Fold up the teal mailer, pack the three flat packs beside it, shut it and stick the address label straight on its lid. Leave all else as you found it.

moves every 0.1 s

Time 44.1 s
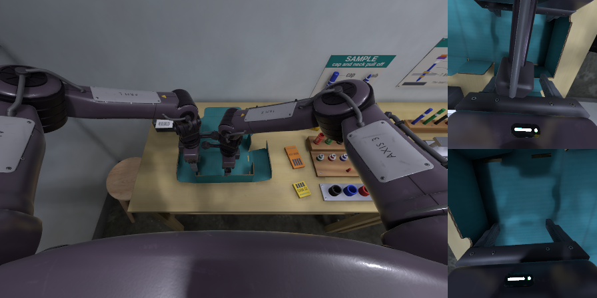C558 R502681339493600500497500600100e556565310 L472665337500600498502498400076e418556307 E500558

R502482498
R501463500501501500500e513474503
R501454499e510467503
R500459495e510473501
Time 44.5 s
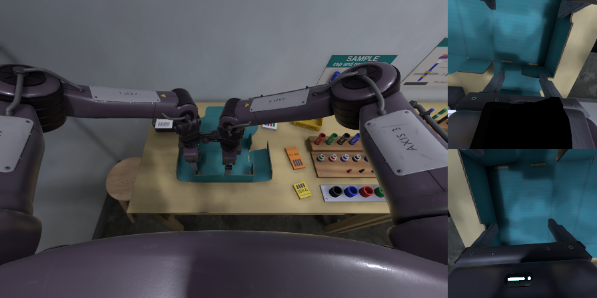C558 R502668337493600501498499600110e561555309 L472665336500600498502498400075e417555305 E500558

R501469492 L499504498
R502482488
R501493483
R500505484
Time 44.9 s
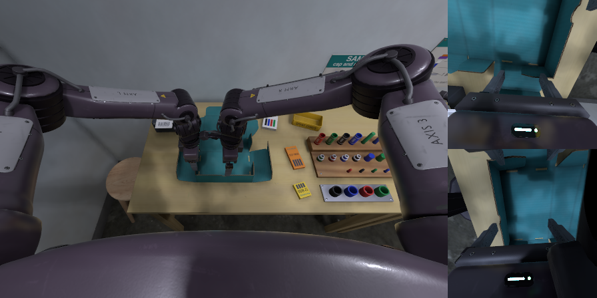C558 R503659332493600501498499600110e566550309 L472665336500600499502499400075e417555305 E500558

R500516488
R500528495500500499500
R500537501
R500536503
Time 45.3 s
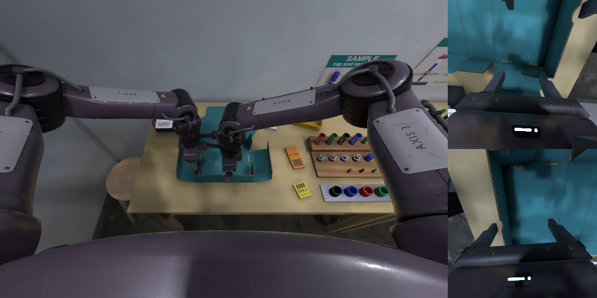C558 R502668330494600501498499600110e563557309 L472665336500600499502499400075e417555306 E500558

R500530503500500500500e485518499
R500521502
R500514502 L499502498501500501525
R501512502 L500493499
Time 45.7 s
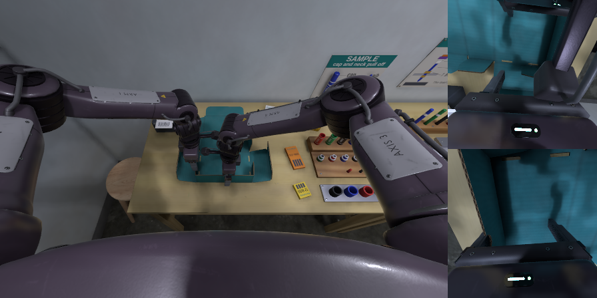C558 R502681331494600500498500600110e559564308 L472665336500600499502499400075e418555305 E500558

R501511501 L500483501e499489500
R501501500 L501503499500500500500e502503500
R500500499 Le505508501
hold
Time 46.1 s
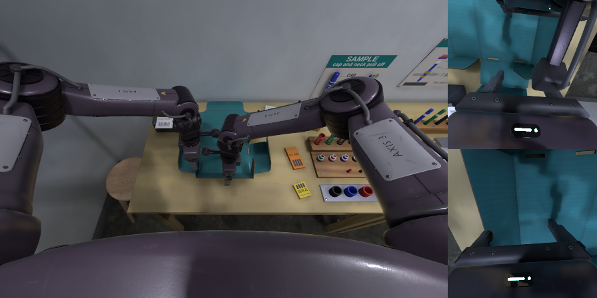C558 R502681331494600501498499600110e559564308 L472663336500600497502497400086e418555306 E500558

hold
hold
hold
hold
